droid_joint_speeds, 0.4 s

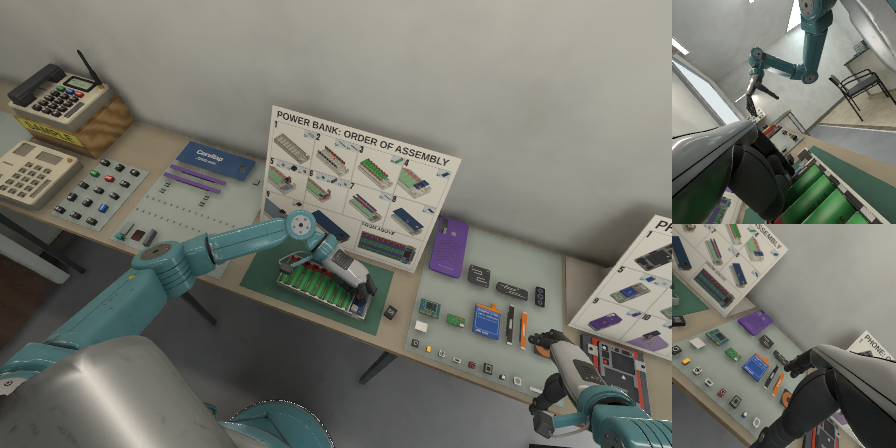R joints 8 59 36 130 67 -100 19, 400 -430 1006, 0 0 -100, 100 0 0, 96, tips 15 -12 123, 21 106 124, 4 106 125. L joints 69 12 -67 72 116 -58 -65, 466 -103 884, -18 -46 -87, 17 86 -48, 0, tips 21 -44 80, 17 -51 125, 6 -43 75. Torso joints 252. Base. Camera 202 -95 1620, 50 13 -86, 33 -94 5

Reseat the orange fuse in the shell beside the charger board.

[0.00, 0.00, 0.00, 0.00, 0.00, 0.00, 0.00, 0.00, 0.000, 0.000, 0.000, 0.000, 0.000, 0.000, 0.000, 0.000, 0.000, 0.02, 0.02, 0.01, 0.04, 0.00, -0.01, 0.04, 1.00, 0.000, 0.000, 0.000, 0.003, 0.010, -0.001, 0.000, 0.000, 0.000, 0.000, 0.000, 0.000, 0.000]
